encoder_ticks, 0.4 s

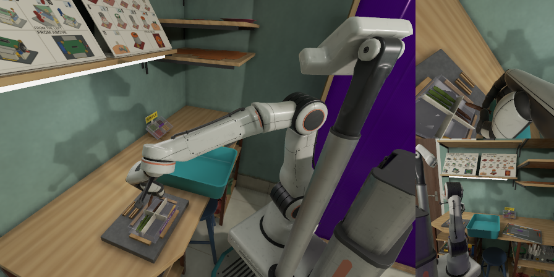R joints -68 4 106 -63 73 29, 373 414 97, 13 -38 -92, 88 46 -7, 0, tips 24 54 154, 26 78 156, 9 64 89, -14 60 80, -31 59 72. Torso joints 316. Base. Camera -177 585 652, 69 -52 -49, -58 -81 4
1272,2094,3251,1335,2883,2380,0,24,54,154,26,78,156,9,64,89,-14,60,80,-31,59,72,316,0,0,2048

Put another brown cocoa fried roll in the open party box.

1271,2110,3274,1341,2847,2412,0,25,60,152,27,73,154,9,64,89,-15,60,80,-30,59,73,316,0,0,2048
